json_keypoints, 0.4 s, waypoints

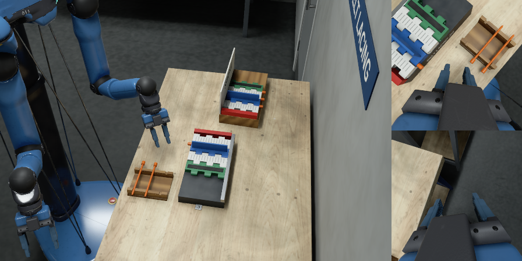R 376 -512 965, 35 -35 -87, -71 -71 0, 73. L 475 63 946, 42 -29 -86, -68 -73 -8, 34. Base. Camera 1130 -978 2150, -32 66 -68, 90 44 -1
{"right": {"points": [333.6, -469.9, 1068.8, 409.0, -479.1, 964.9, 343.2, -545.2, 964.8]}, "left": {"points": [424.5, 98.3, 1049.5, 456.6, 43.9, 944.1, 492.8, 83.1, 948.5]}, "base": [0.0, 0.0, 0.000]}

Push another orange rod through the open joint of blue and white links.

{"right": {"points": [333.7, -469.8, 1068.7, 409.2, -479.1, 964.8, 343.3, -545.1, 964.7]}, "left": {"points": [417.3, 78.2, 1046.3, 436.4, 21.3, 939.0, 485.3, 39.1, 951.6]}, "base": [0.2, 0.1, 0.000]}
